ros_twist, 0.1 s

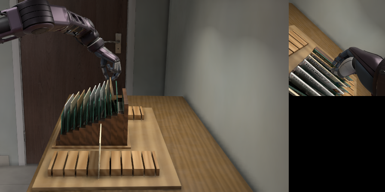R 572 43 242, 0 0 -100, 100 0 0, 7, tips 12 29 104, 20 50 106, 5 49 105, -8 34 56, -18 33 50. Base. Camera 574 -1237 521, 10 96 -26, 100 -9 4

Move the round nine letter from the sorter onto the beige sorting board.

twist: {linear: {x: 0.008, y: -0.011, z: -0.040}, angular: {x: 0.00, y: 0.00, z: 0.00}}
gripper: {position: 0.007}
thumb: {thumb_x: 0.000, thumb_y: 0.000, thumb_z: 0.000}
index: {index_x: 0.000, index_y: 0.000, index_z: 0.000}
middle: {middle_x: 0.000, middle_y: 0.000, middle_z: 0.000}
ring: {ring_x: 0.000, ring_y: 0.000, ring_z: 0.000}
little: {little_x: 0.000, little_y: 0.000, little_z: 0.000}
cmd_vel: {linear: {x: 0.000, y: 0.000}, angular: {z: 0.00}}
